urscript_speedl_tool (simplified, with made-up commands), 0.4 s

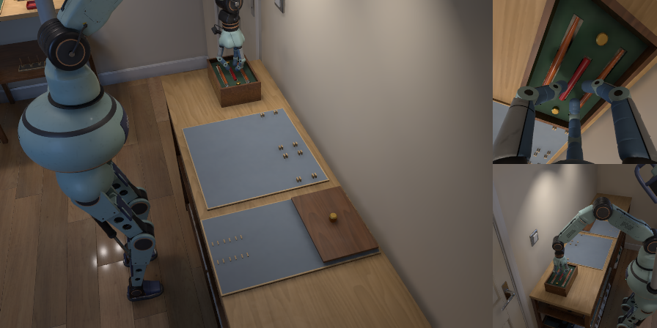R -76 851 1489, 1 100 0, 96 -1 27, 26, tips 0 -21 147, 18 10 147, -18 10 147. Base. Camera 952, -2 67 74, 100 3 0

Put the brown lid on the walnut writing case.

speedl(in_tool([-0.053, 0.008, -0.025, 0.00, 0.00, 0.00]), a=5)
rq_move(200)
set_thumb([0.000, -0.004, -0.002])
set_index([0.005, 0.005, 0.000])
set_middle([-0.006, 0.004, -0.001])
set_base([0.000, 0.000, 0.000])
